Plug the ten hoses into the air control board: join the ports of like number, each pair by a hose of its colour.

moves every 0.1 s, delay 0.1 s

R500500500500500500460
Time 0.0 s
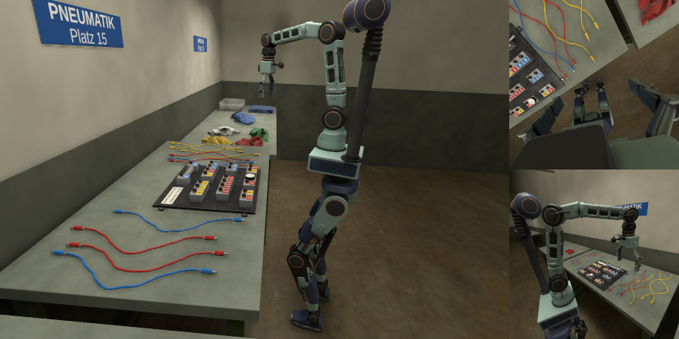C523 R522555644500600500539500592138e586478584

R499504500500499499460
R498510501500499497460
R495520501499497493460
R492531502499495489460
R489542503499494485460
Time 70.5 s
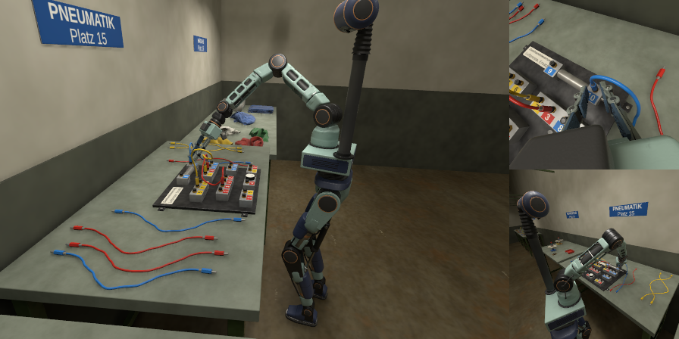C523 R432622578449575458435498576028e534515627

hold
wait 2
R503495502
R506488505501499500500e509488496
R509477508505496502500
R510468509509494505500
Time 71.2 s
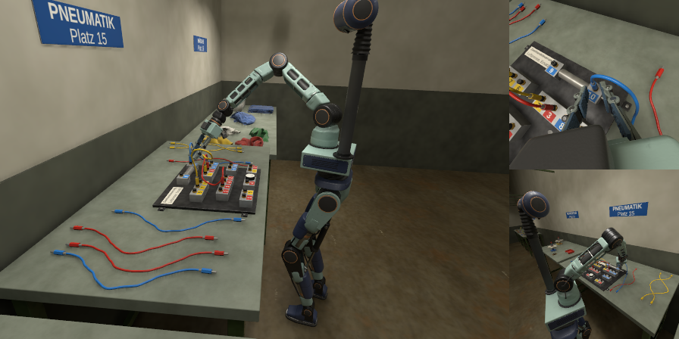C523 R434619579450576458434497575028e536513627

R510461508514490507500
R508457506519486509500
R501460505523482510500
R494467507525481510500
R483477512526481509500
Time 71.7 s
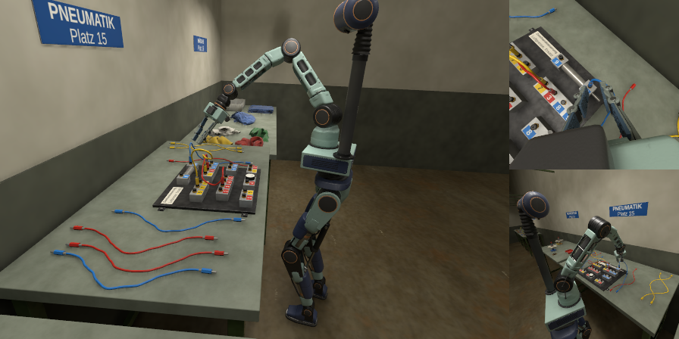C523 R438597583446580472421464549028e549494612

R475486515527481509500
R468494519527481508500
R465499522526481506500
R465504523527481505500
R467509521527481505500
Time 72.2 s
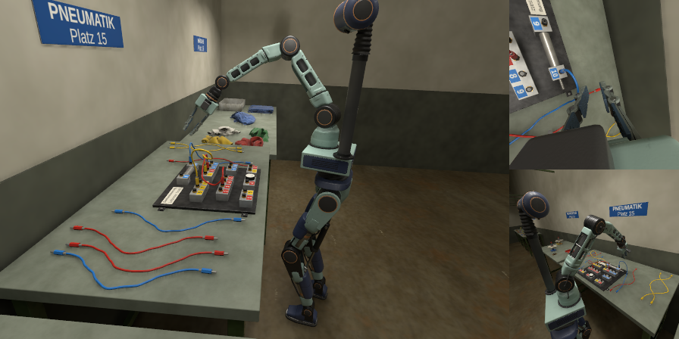C523 R425592592443581491418442500028e543496606

R471516517527481504500
R475524516527482502500
R478532513528482501500
R481537511528482501500
R483540510528482500500
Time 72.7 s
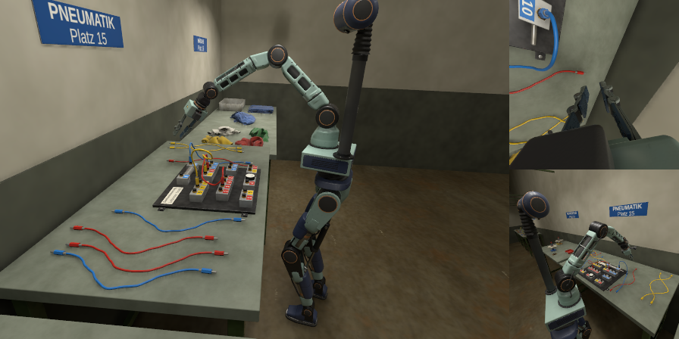C523 R409602603440579511431455444028e529506598

R484541509528482498500
R486538507524485498500
R490536506520488498500
R495529504514493498500
R498522501508496499500
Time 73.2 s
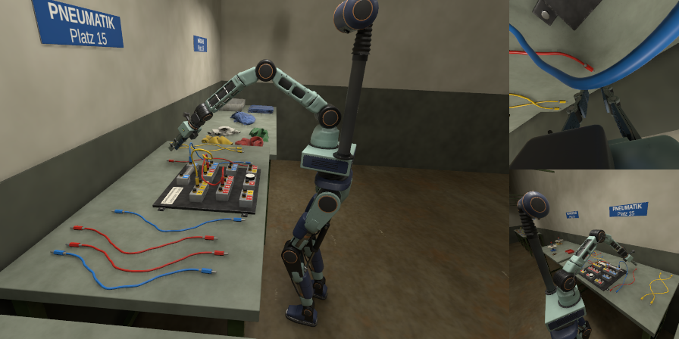C523 R401624608437572529454495412028e515522580

R500515500
R500509500
hold
hold
hold
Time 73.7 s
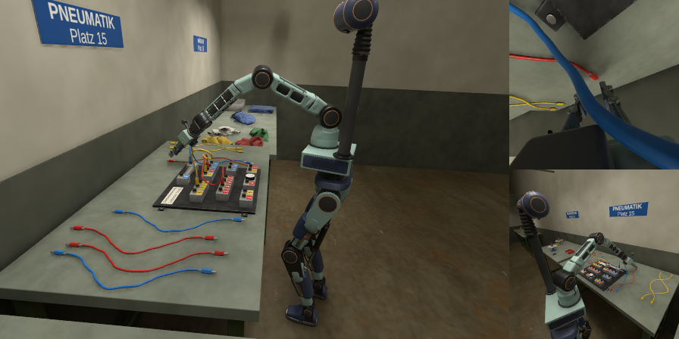C523 R401629608437571531456500410028e513526577

R497504501
R494508502
R492512502501501500500
R492515502
R493515501
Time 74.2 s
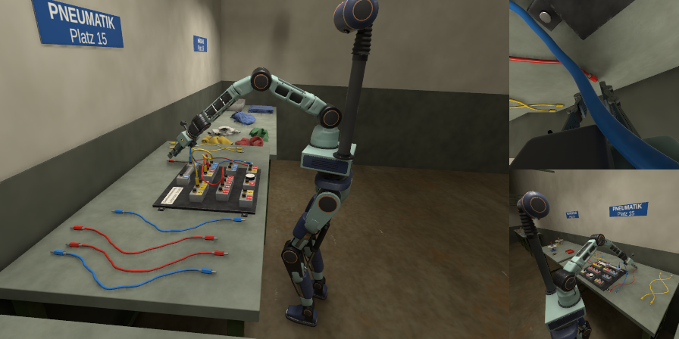C523 R399632608437571532455500411028e512529578

R497513501
R500510500
R499506499
hold
R500503500
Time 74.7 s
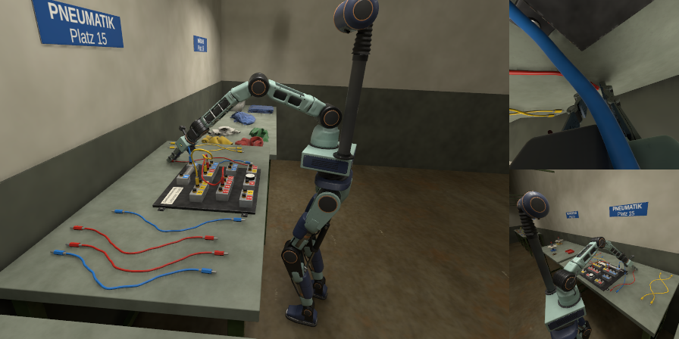C523 R397638609437571532455500411028e509535577

hold
hold
R500503500500500500472
hold
hold
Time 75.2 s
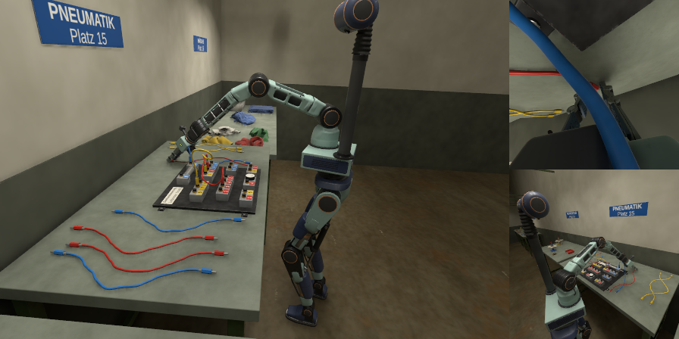C523 R397638609437570532455500411028e509535576

hold
hold
hold
hold
hold
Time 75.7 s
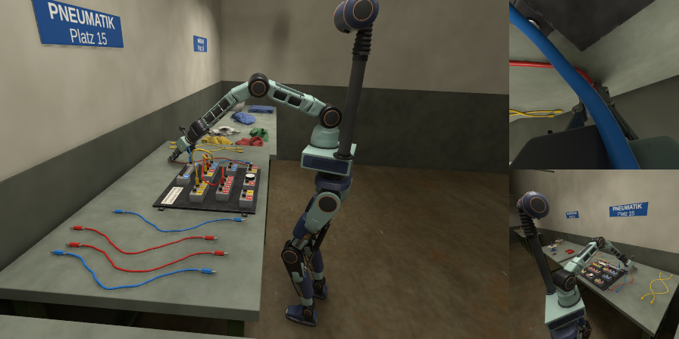C523 R397638609436570532455500411012e509535576

hold
hold
R500496500499501499500
R501487499498502499500
R503471498495503500500
